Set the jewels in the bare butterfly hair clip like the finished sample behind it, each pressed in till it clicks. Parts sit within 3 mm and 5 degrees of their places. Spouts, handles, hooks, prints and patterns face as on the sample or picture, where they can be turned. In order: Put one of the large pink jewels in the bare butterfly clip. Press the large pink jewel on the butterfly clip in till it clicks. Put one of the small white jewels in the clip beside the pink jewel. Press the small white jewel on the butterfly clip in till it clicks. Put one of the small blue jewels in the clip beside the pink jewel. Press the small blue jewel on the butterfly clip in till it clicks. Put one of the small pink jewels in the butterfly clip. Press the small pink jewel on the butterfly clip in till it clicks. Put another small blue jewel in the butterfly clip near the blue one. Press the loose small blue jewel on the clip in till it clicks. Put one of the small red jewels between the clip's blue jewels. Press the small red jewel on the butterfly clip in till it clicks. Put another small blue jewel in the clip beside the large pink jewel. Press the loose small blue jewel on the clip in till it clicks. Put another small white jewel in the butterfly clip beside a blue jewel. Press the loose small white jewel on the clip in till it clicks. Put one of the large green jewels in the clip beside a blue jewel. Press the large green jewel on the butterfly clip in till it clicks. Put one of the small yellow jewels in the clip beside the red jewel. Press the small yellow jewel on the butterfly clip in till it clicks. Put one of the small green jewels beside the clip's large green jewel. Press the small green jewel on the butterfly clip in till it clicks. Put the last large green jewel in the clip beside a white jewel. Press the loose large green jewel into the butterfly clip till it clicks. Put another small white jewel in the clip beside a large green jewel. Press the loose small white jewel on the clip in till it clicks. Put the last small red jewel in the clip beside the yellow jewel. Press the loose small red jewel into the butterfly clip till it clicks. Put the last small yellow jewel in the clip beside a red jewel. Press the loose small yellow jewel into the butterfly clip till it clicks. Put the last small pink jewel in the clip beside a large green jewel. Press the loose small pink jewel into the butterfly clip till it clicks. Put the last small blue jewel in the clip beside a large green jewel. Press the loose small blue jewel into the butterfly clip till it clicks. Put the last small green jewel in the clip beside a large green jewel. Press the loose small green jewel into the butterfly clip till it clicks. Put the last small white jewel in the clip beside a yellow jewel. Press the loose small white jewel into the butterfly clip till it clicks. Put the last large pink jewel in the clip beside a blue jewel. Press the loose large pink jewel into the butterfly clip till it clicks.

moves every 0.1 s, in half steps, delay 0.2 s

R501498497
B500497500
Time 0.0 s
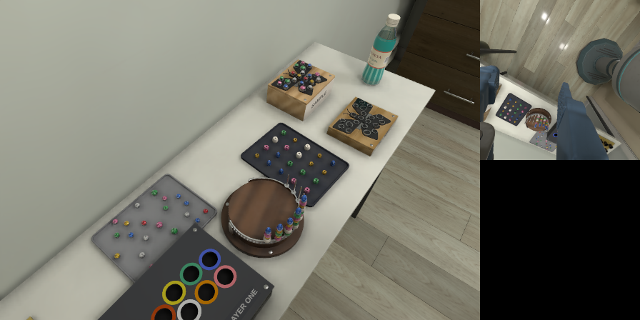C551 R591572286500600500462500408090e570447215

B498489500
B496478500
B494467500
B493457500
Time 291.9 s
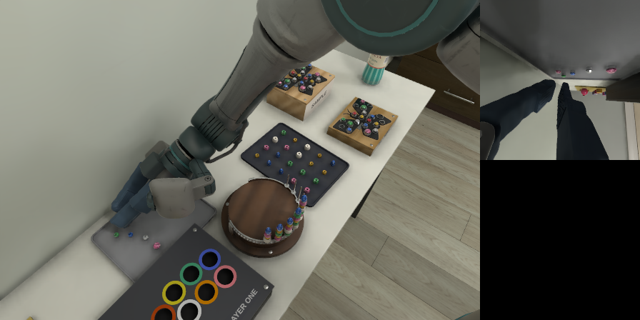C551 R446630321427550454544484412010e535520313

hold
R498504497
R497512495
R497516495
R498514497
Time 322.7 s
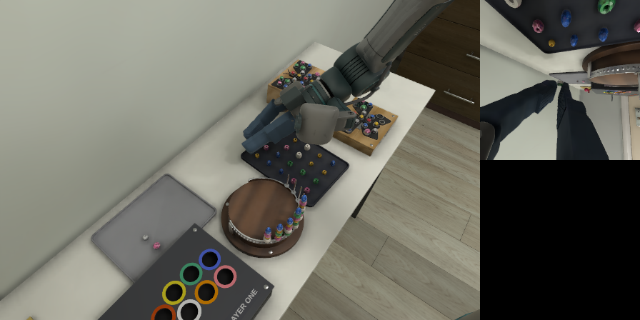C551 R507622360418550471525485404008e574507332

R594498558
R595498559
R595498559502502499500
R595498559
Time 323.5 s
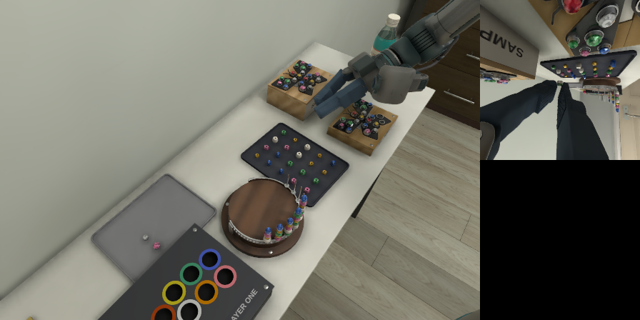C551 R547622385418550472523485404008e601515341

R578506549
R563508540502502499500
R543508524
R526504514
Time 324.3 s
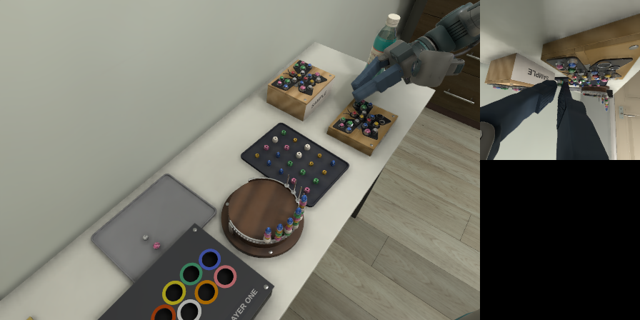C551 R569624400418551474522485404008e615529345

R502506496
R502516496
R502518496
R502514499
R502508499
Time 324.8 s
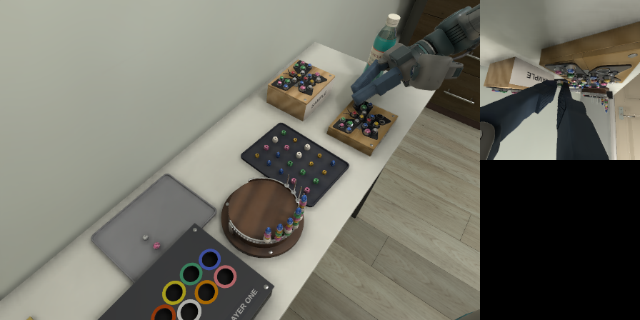C551 R569627399418551474522485404008e615530346

R501506497
hold
hold
hold
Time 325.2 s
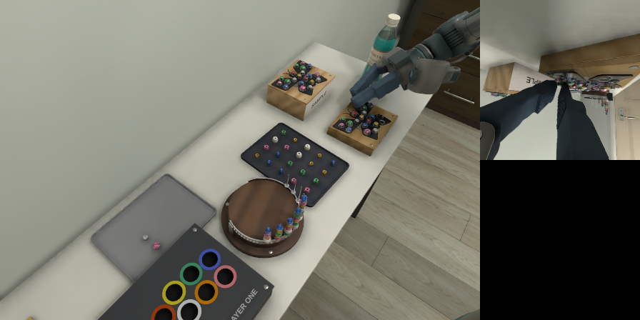C551 R569629399418551474522485404007e615532346

hold
R501496497500500500503
hold
R501498497
hold
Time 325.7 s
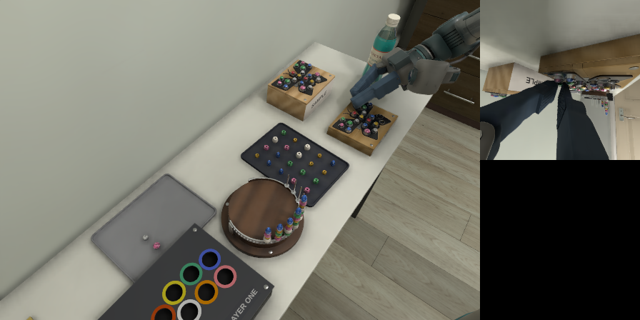C551 R569629399418551474522485404008e615532346

hold
hold
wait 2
R502486496508500502504
R503478498518500505500
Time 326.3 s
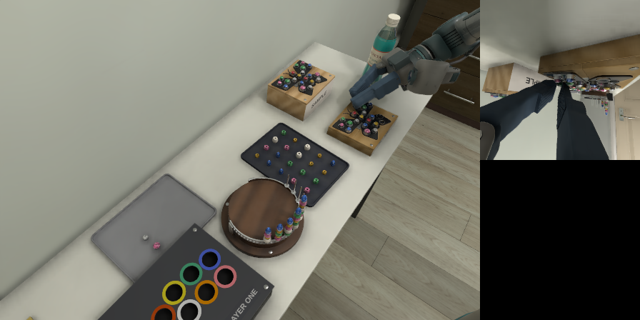C551 R569629399418551474522485404009e615532346

R509476506523500506500
R513486516519500504500
R509496513513500501500
R503502505
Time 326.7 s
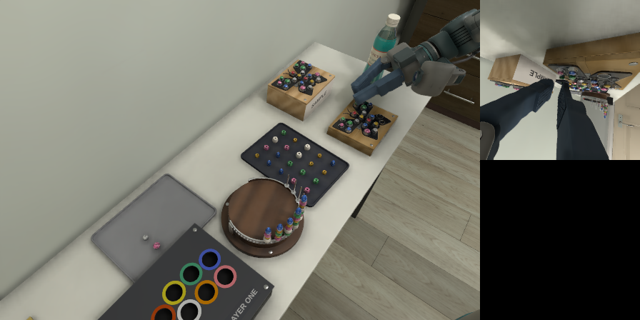C551 R570626400416551480522497402013e616528345

R499506498
R498508497
R498512497
R498514497
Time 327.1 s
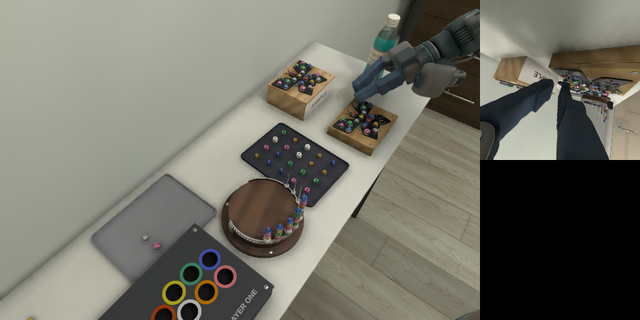C551 R571627402416551482522501402013e617528345

R498516497
R497514495
hold
hold
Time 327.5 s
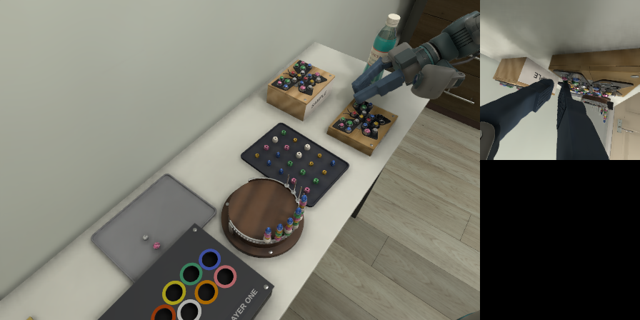C551 R571627402416551482522501402013e617529345

R499500496499500498497
R499488496
R501476497
R499466496
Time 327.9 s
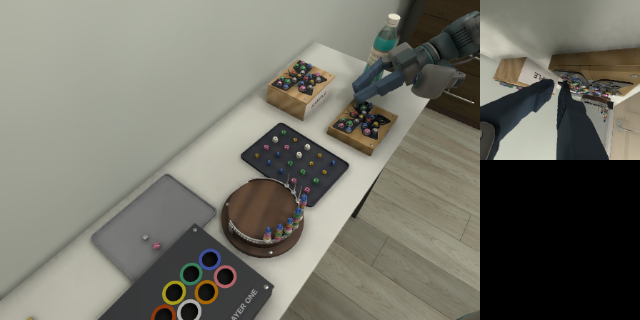C551 R571627402416551482522501402012e617529345

R491468487
R474476476500498500500
R452486460498494501500
R432492449497492499500
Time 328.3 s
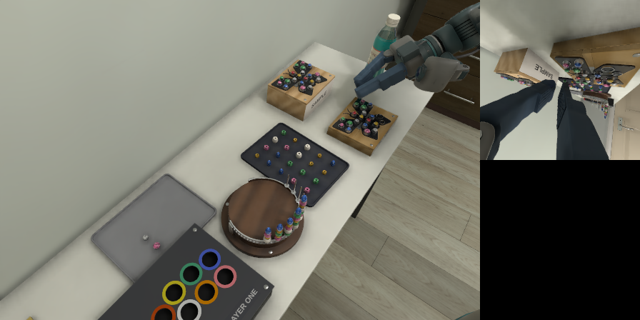C551 R569622400416551481522500402010e617524344

R420496438497490499500
R417496433497490499500
R416496431497490499500
R417496433497488499500
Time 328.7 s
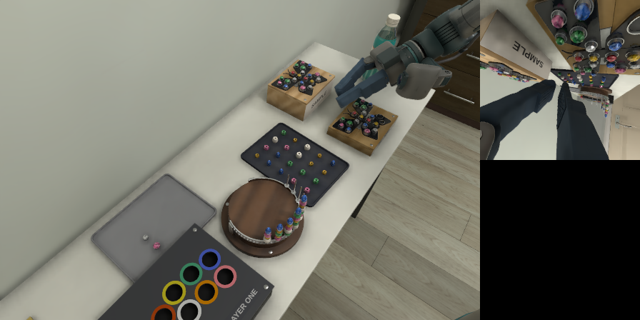C551 R557621392417551477526499404010e609518342

R417496433496488498500
R417498433496490498500
R416496431497490499500
R415496434496490501500
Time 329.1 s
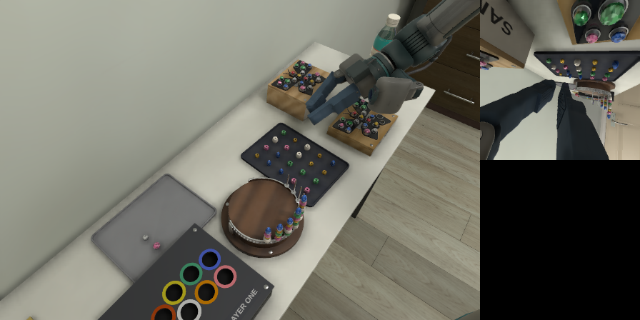C551 R537621376420552468534496406010e597512340

R415498434496490501500
R417498433497490499500
R417496433497490499500
R417494433497490499500
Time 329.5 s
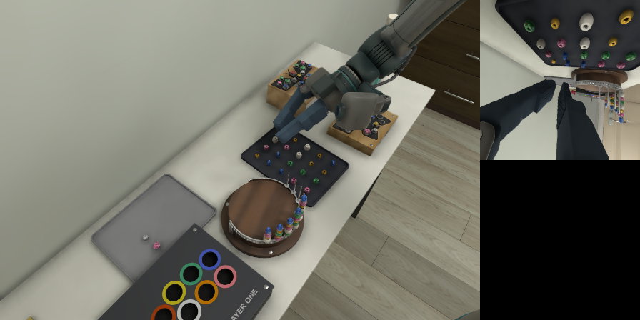C551 R519621363423551462541493409010e584510336

R417498433497490499500
R415498434497490499500
R415496434496490498500
R417496433496490498500
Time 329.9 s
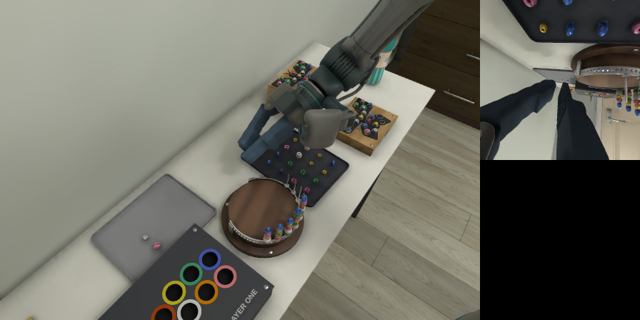C551 R504621351426551456546491412010e571508332

R417496433497490499500
R417500433497490499500
R415506434497490499500
R417514433497490499500
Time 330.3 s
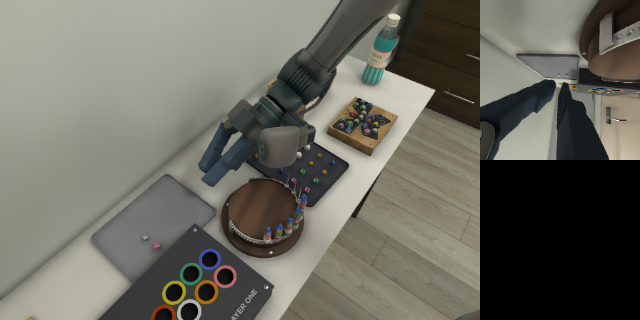C551 R486621337431551449553488416010e558508325

R418522435497492499500
R423528439497492499500
R437526448499492498500
R452522460
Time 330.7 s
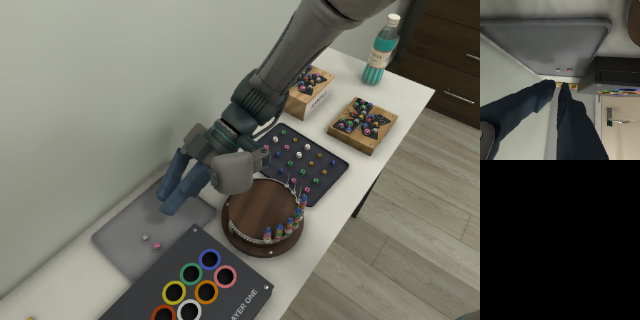C551 R466625322436551443559485421010e545513319

R469514475500498500500
R483508485
hold
R499498496
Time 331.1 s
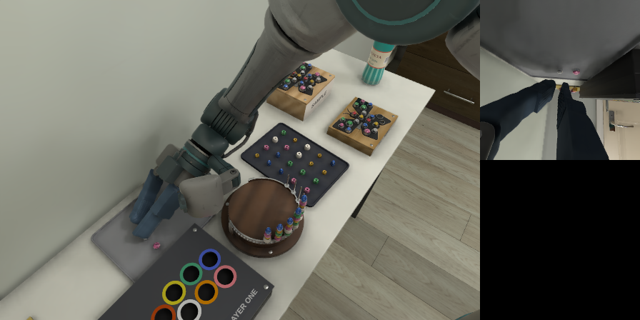C551 R457630315438551440562484423010e537519315

hold
R501498497
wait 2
R499506496
R496514493
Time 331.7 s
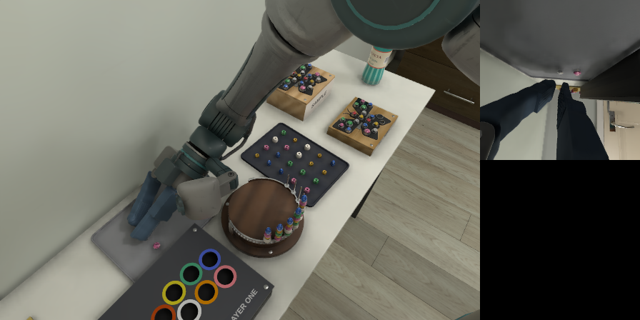C551 R456630314438551440562484423010e536520315

R496518493
R498514497
R501512497
R501508497
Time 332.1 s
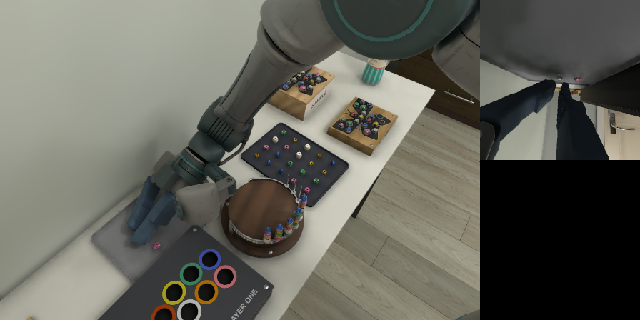C551 R456633314438551440562484423010e535522315

R501504497
hold
R500500500
R498500501
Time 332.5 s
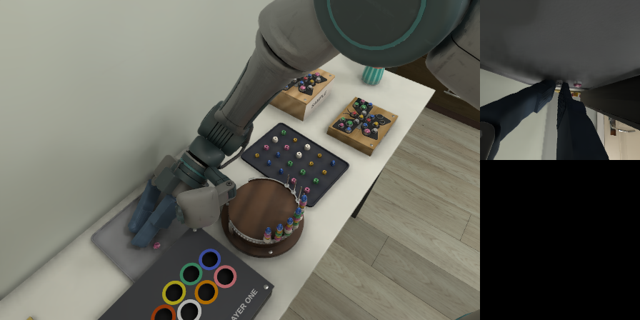C551 R456635313438551440562485423010e535524315

R498500501500500500500
hold
hold
R499500498500500500503
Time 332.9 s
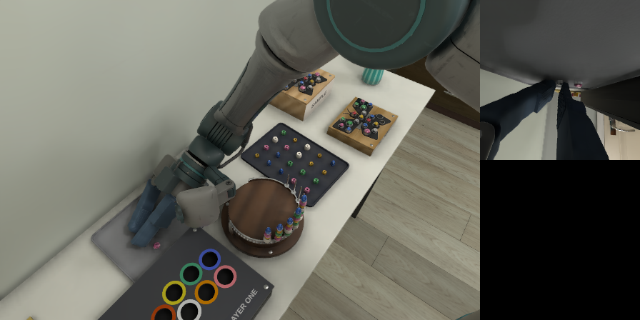C551 R455635314438550440562484423010e535525315

R499500498500500500503
R500500500501500502503
R500500500501500502496
hold
R501500497502500499497
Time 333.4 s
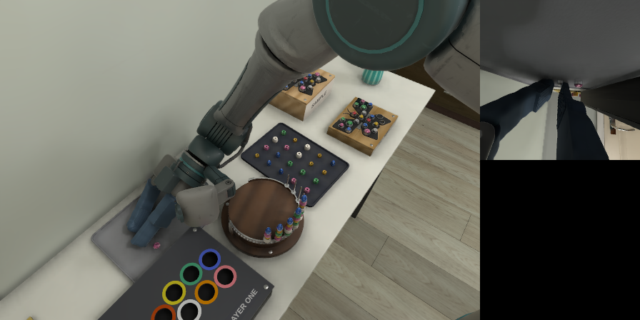C551 R455635314438550439562484423013e535525315

hold
hold
hold
R501496497500500500500
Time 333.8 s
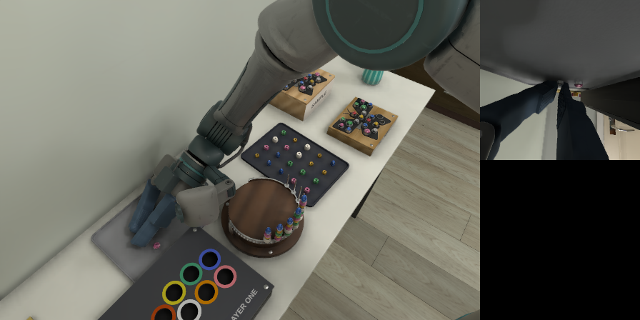C551 R455635314438550439562484423006e535525315

R502488499
R502480499
R504474499
R504482499
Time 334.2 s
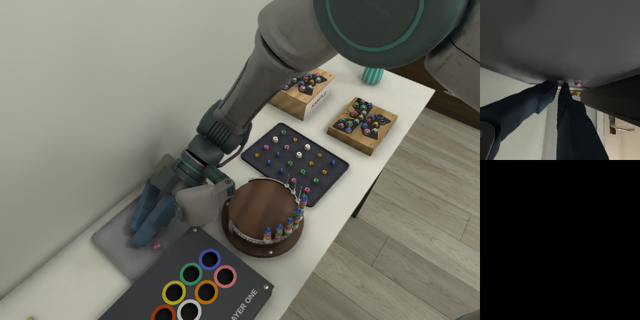C551 R455634314438550439562484423006e535524315

hold
hold
hold
R512480504
R531464513500502500500
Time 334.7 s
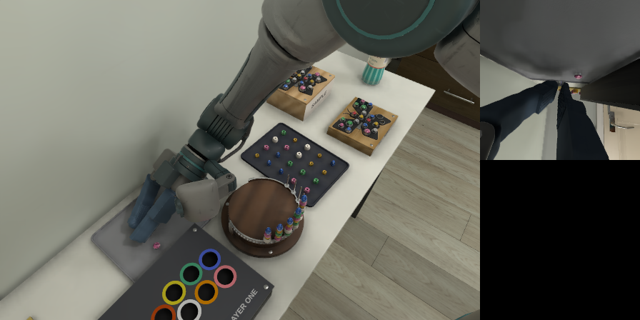C551 R456632314438550439562484423006e536522315

R556452530
R580456540500504500500
R594464550500504500500
R599478551500504500500
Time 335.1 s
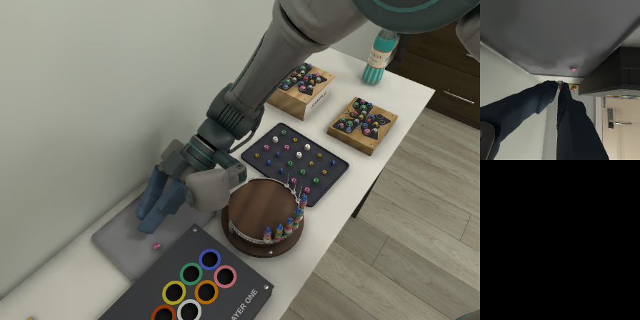C551 R462626317438550440561484423006e540516316

R600490553500504500500
R603496554
R602498555500502500500
R602498555499504498500
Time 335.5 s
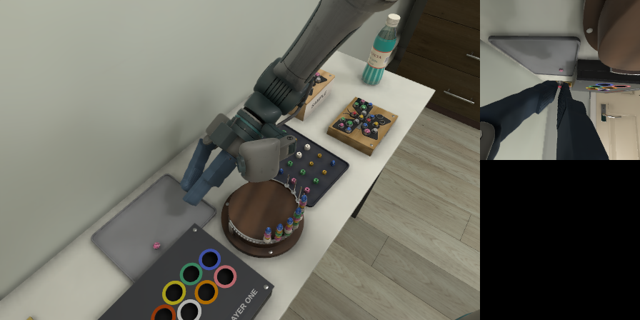C551 R481622328435550443559484420006e553509323

R600498553499504498500
R602498555502504499500
R602500555502504499500
R603498554500504500500
